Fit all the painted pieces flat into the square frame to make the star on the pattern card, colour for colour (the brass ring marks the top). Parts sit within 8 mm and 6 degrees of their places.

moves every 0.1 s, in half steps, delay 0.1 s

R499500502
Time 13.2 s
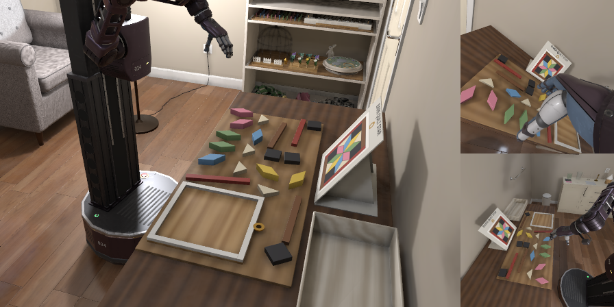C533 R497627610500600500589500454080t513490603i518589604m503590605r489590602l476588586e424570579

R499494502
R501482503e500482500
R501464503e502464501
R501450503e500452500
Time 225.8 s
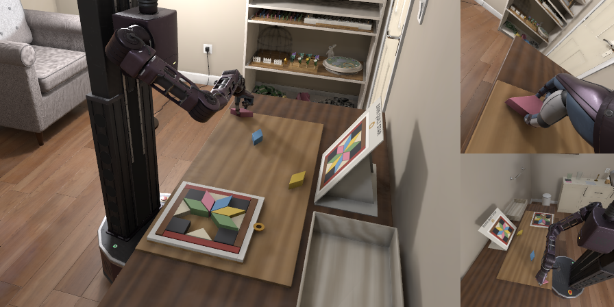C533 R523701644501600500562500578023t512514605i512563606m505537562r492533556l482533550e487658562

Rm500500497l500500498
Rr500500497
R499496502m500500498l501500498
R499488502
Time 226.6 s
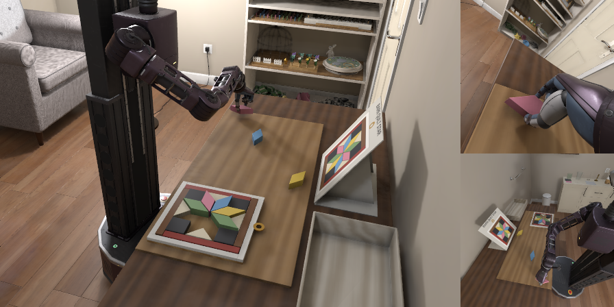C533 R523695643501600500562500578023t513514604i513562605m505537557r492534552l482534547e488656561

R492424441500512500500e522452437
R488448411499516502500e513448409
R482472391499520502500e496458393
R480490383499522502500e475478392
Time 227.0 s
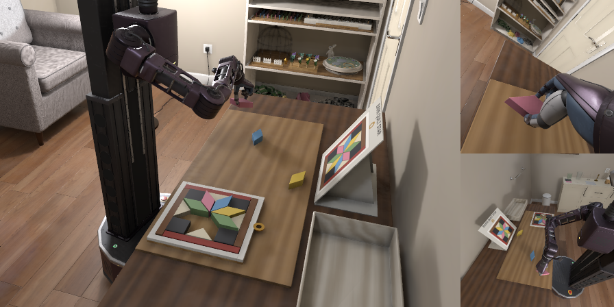C533 R521684627501600500570499571023t513514604i513562605m505537557r492534552l482534547e490647545

R479498381499524502500e458488393
R482502380499524502500e455474392
R481502382499522502500e449470395
R481502382499522502500e436478403
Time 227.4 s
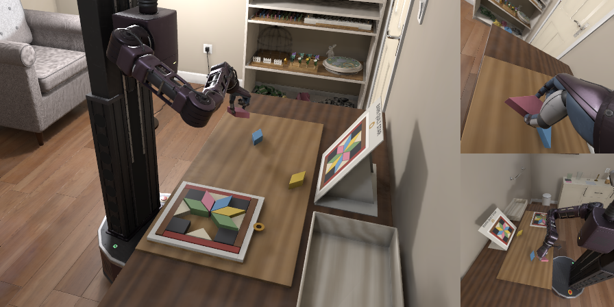C533 R518683603500600500581499559023t513514604i513562605m505537557r492534552l482534547e482643523

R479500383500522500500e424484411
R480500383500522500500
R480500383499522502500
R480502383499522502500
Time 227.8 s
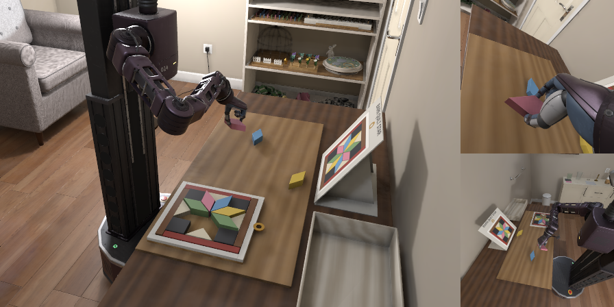C533 R514683578500600501589499546023t513514604i513562605m505537557r492534552l482534547e465639505

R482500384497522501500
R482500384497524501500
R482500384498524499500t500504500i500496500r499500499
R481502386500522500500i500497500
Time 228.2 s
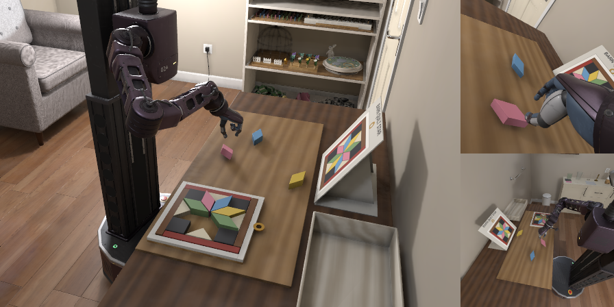C533 R510683554500600500595500530016t513518604i513558605m505537557r492534552l482534547e446634494

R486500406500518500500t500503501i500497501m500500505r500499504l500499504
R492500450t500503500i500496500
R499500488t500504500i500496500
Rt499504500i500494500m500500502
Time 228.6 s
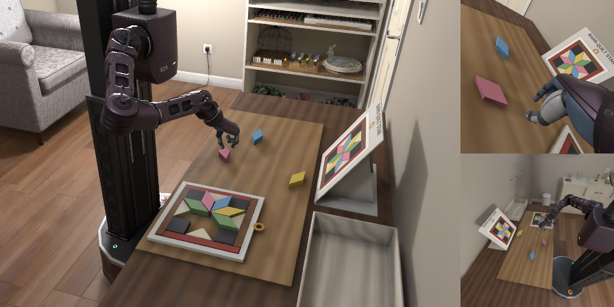C533 R508684542500600501597499523011t513522604i513554605m505537562r492533555l482533550e436631491

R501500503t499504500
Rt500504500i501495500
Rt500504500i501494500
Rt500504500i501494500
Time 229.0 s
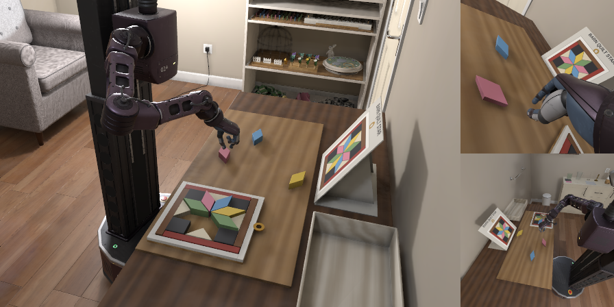C533 R508684542500600500597500523003t513527604i514548606m506537562r492533556l482533550e436631491

Rt500504500i500494499
Rt500498500i500501500
R499500513498502510500t500485500i499521499
R499502526496506523500t500480500i499526500
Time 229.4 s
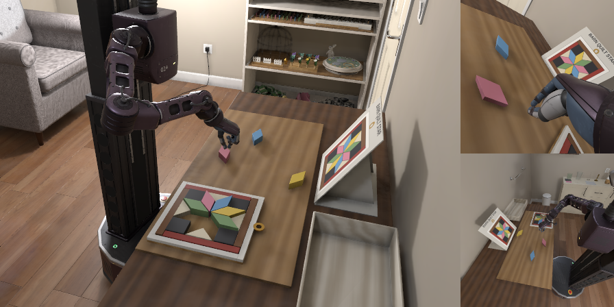C533 R508684542498600500597502522004t513525604i514548606m505537562r492533556l482533550e437631492

R499510546496516529500
R497516560496526529500e584514527
R494516561497534516500e575510528
R494512552498536499500e554506522
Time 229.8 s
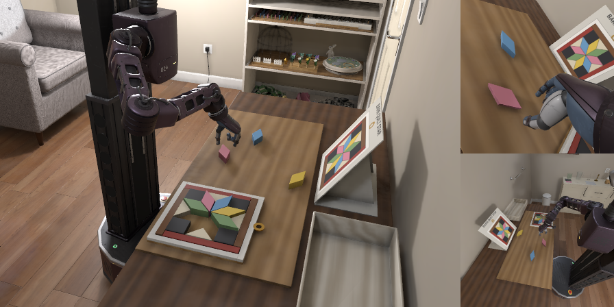C533 R507686553481598499598519506030t513510604i513569605m505537562r492533556l482533550e452633496

R492510542498536486500e537508519
R490512537498536481500e546490519
R492516532498530481500e564460523
R496518524498524481500e580430527
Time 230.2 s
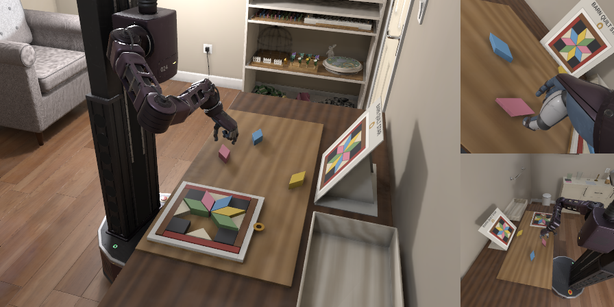C533 R506689560492600501598508482031t513509604i513569605m505537562r492533556l482533550e462631501

R497518516498518486500e574434531
R499516508497512492500e557452530
R498510504497506497500e531476519
Re510492507
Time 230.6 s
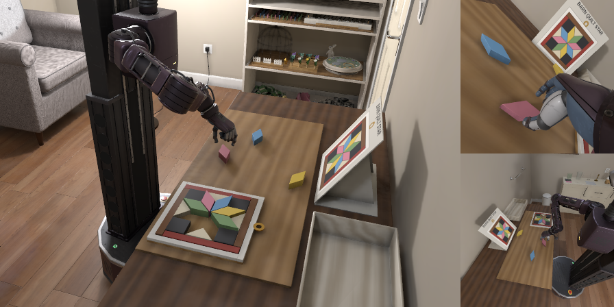C533 R506692562500600500596500473031t513509604i513569605m506537562r492533556l482533550e474621506

hold
hold
hold
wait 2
R500500504e505494502
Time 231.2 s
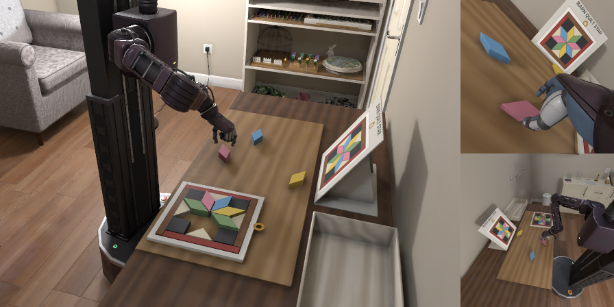C533 R505692562500600500596500473031t513509604i513569605m506537562r492533556l482533550e474621506

hold
hold
R499498502
hold
hold
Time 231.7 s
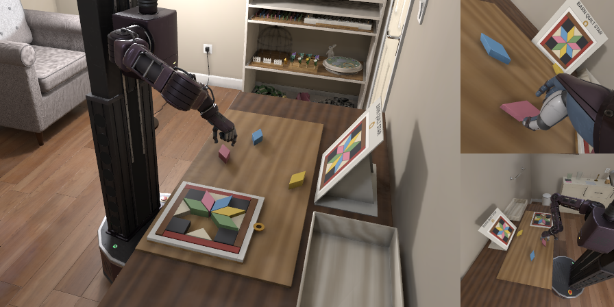C533 R505692562500600500596500473031t513509604i513569605m505537562r492533556l482533550e475620507

R502510501
R500522500
R500530500
R499532502
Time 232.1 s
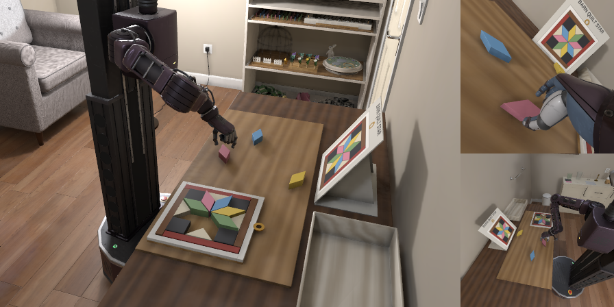C533 R506696562500600500596500473031t513509604i513569605m505537562r492533556l482533550e474623507

R501526503
R499520502t500506500i500495500
R499512502e503504503
R499508502t500506500i500495500
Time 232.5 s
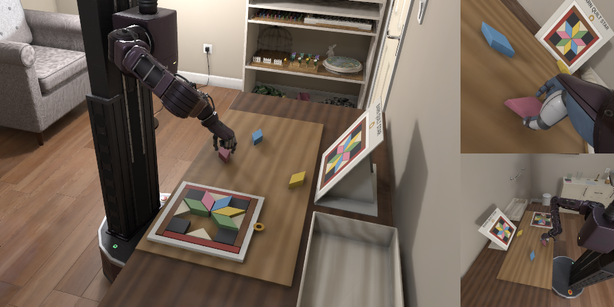C533 R506701562500600500596500473026t513513604i513566605m505537562r492533556l482533550e474626508

Rt500504500i500495500
Rt500504500i500495500
Rt500501500i500498500
Rt500504499i500496499m500500498r500501498l501500498
Rm500500497r500500498
Rt500505499i500495499r500500497
Rm500500497l500500498
R499496502
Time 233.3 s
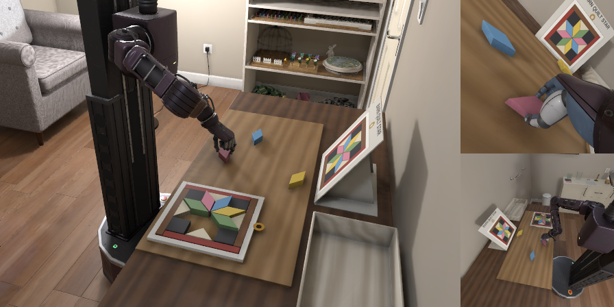C533 R506701562500600500596500473022t513515604i512563605m506537560r492534554l483533549e475626508

R499488502m500500498r500501498l500500498
R499480502
R499472502
R501454492
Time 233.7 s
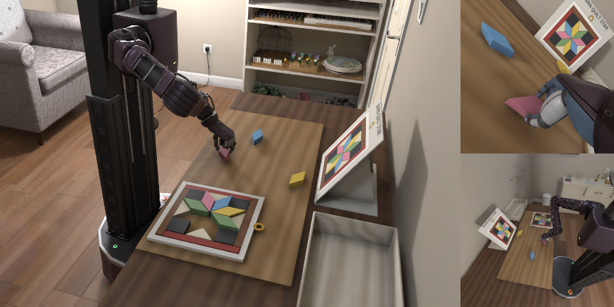C533 R505698562500600500596500473022t512515604i512563605m506537558r492534551l482533546e474624507

R504432476e479436473
R507430451e458424461
R511446424e427432447
R511470404500500500500e407454444
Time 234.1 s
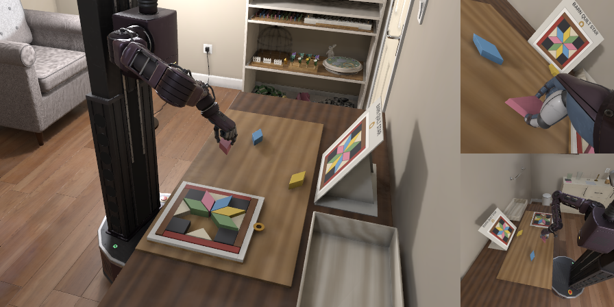C533 R507686555500600500596500473022t512515604i512563605m506537557r492534551l482533546e466611500

R511484393e392482447
R509494392e390512457
R506498391
R501500391e406512475
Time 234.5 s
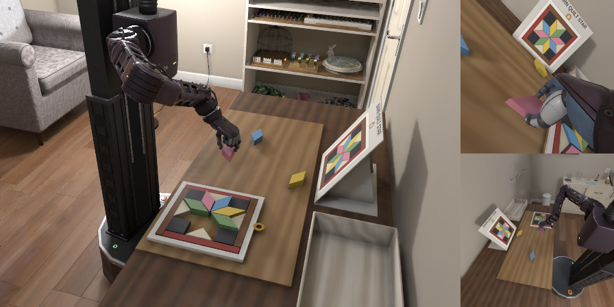C533 R509683533500600500596500473022t512515604i512563605m506537557r492534551l482533546e445610491

R499500392e420506483
R496500393499500497500
R492498391
R488500391e446502498
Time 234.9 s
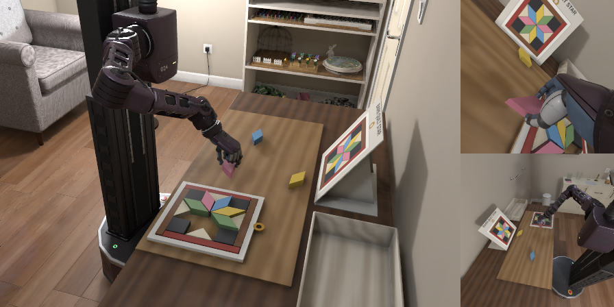C533 R509684510501600500596499474022t512515604i512563605m506537557r492534551l482533546e430610488

R484498394e452506500
R480498394498502499500e458508501
R476498393e462504500
R472502397e471506502
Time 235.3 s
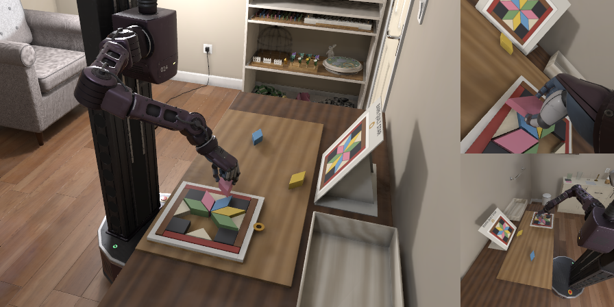C533 R506684488501600500596499473022t512515604i512563605m506537557r492534551l482533546e421611488

R468508397
R466516410
R471528429
R480530458
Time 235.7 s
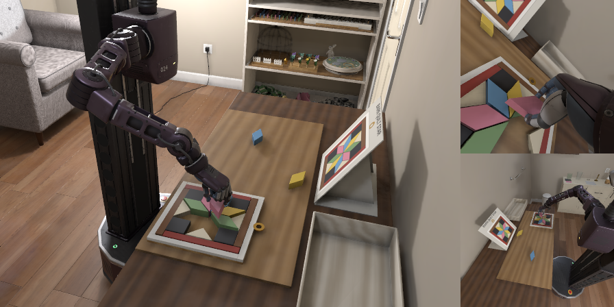C533 R499686468501600500596499473022t512515604i512563605m506537557r492534551l482533546e419613488

R491526481
R498516495
hold
R499500502498500499500
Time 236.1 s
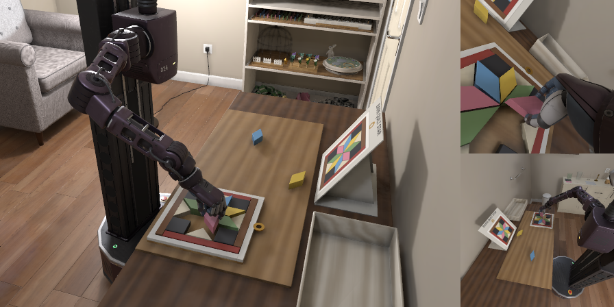C533 R498691463501600500596499473022t512515604i512563605m506537557r492534551l482533546e420614488

hold
hold
R500502504
R499506506500502500500
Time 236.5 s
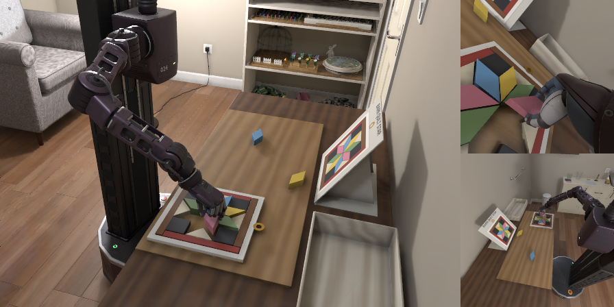C533 R497691463502600499596498473022t512515604i512563605m506537557r492534551l482533546e420614488

R498518505
R498528504
R499528502
R501520503
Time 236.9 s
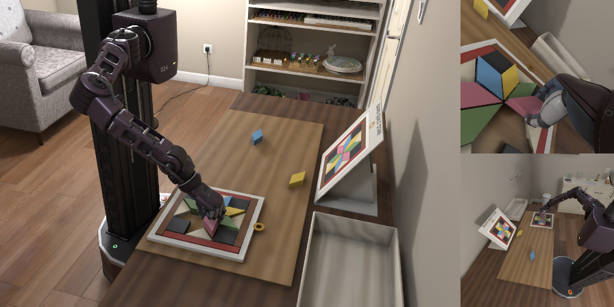C533 R497696464502600499596498472022t512515604i512563605m506537557r492534551l482533546e422616488

R501512503
R501508503
R500504500
R501502498t499505500i501495500l500501500
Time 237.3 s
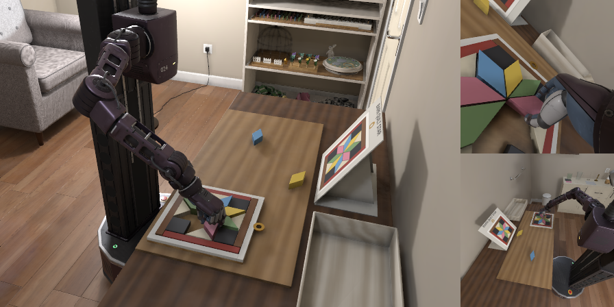C533 R497698463502600499596498472022t512515604i512563605m506537557r492534551l482533546e423617488

R503500499500498500500
hold
hold
hold
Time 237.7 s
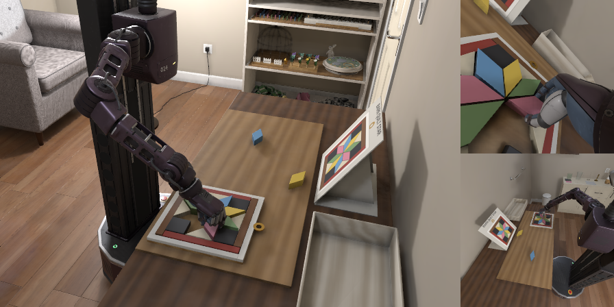C533 R498699463502600499596498473022t512515605i513562605m506537557r492534551l482534546e423618488

R501500503501502503500
R502500501505502504500t500504500i500497500
Rt500501500i500499500
Rt500499500i500501500
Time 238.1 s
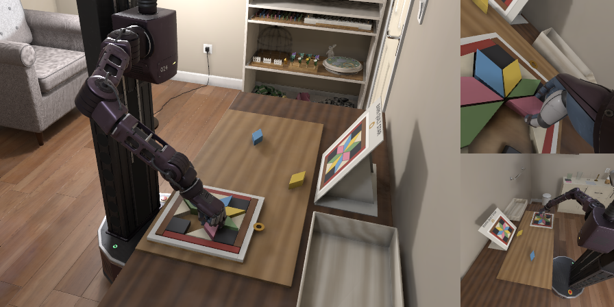C533 R498698463500600501596500472022t511514605i513562606m506537557r492534551l482534546e424618488

Rt500497500i500504500
Rt500497500i500505500
hold
Rt500499500
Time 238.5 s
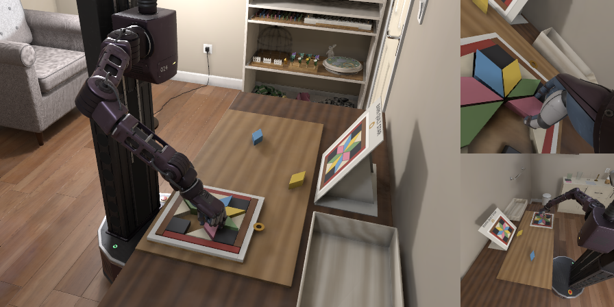C533 R498698463500600501596500472027t511511605i513565605m506537557r492534551l482534546e424618488

Ri500503500
R501498503i500503500
R501488503i500503500
R501476503499502502500t501498500i500506500m500500501r500500501l500500501
R500468504i500503500m500500503r500500502l500499502
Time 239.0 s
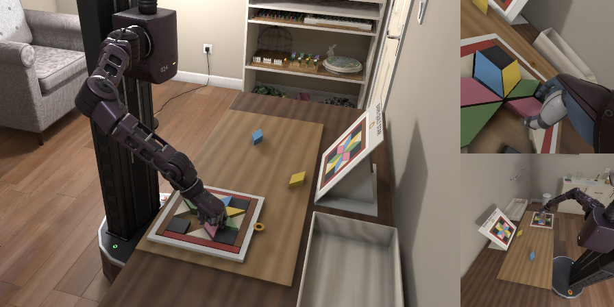C533 R498697463499600501596501472030t511510605i513569605m506537558r492534551l482534546e423617488

R505464509i500501500m500500504r500499503
R527456528l500499502
R551452547m500500502e523476497
R570462563r500500502l500500501e545476498
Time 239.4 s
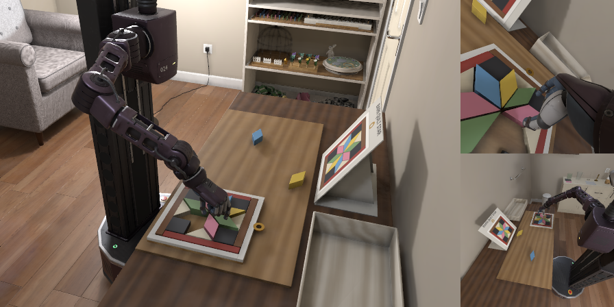C533 R503688467499600501596501471032t512509605i513570605m506537561r492533554l482533549e424613488

R578480571l500500501
R581492574500502500500
R581498574
R581500574498502499500
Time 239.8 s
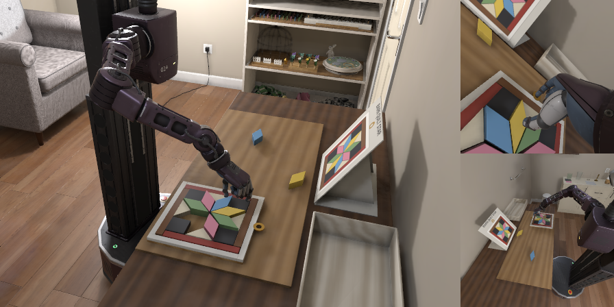C533 R519686481499600501596501470032t512509605i513570605m506537562r492534555l482533550e437612489

R578500575
R580498576e580504521
R581500574e584506527
R581500574e580504532
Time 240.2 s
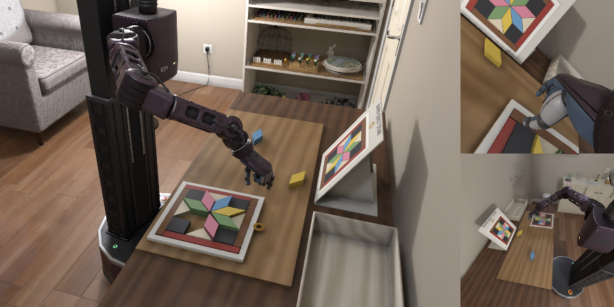C533 R535686496499600500595501470032t512509605i513570605m506537562r492534556l482533550e453613493

R579500573498502499500e577508537
R579498573e579510543
R579500573e579512549
R579504573e578518555
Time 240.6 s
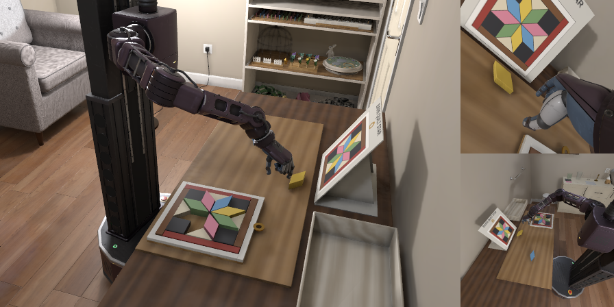C533 R551686511499600500595501469032t512509605i513570605m506537562r492534556l482533550e470615502

R576510570e571516561
R561522559500502500500
R546526543
R526526525
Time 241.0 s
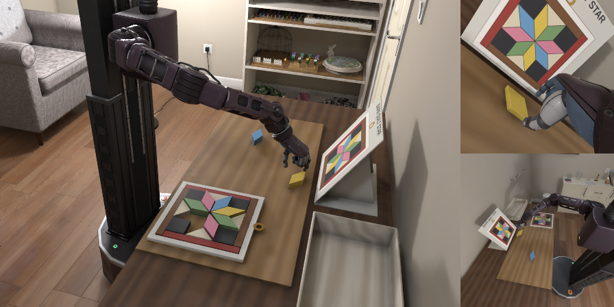C533 R564690523498600500595502468032t512509605i513570605m506537562r492534556l482533550e482619514

R512520512499500497500
R502512505
hold
hold
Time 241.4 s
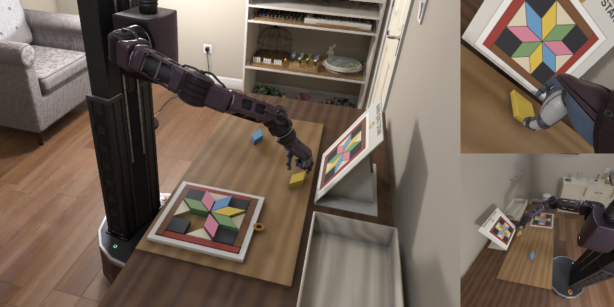C533 R566693524499600500595501468032t512509605i513570605m506537562r492534556l482533550e484622516

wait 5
R499504502
R502514501
R501524503
R499530502
